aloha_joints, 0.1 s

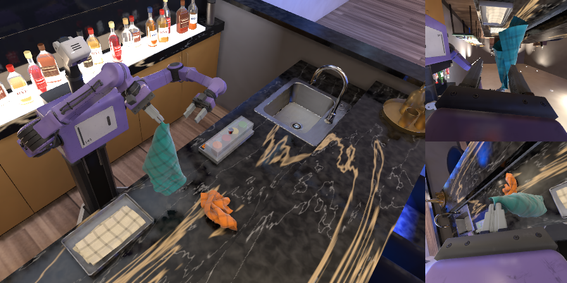R joints 137 11 98 69 69 103 55, 505 57 513, 62 30 -73, -18 -84 -51, 2. L joints 75 89 121 100 133 95 73, 442 302 320, 9 -95 -29, 99 4 16, 57. Torso joints 803. Base. Camera 1121 -455 1261, -40 55 -73, 75 65 8
[1.314, 1.553, 2.118, 1.751, 2.315, 1.657, 1.269, 0.60, 2.383, 0.190, 1.702, 1.209, 1.211, 1.794, 0.966, 0.03, 0.803, 0.000, 0.000, 0.000]

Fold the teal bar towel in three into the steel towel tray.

[1.308, 1.602, 2.093, 1.868, 2.258, 1.554, 1.321, 0.56, 2.402, 0.174, 1.707, 1.165, 1.209, 1.799, 0.966, 0.01, 0.803, 0.000, 0.000, 0.000]
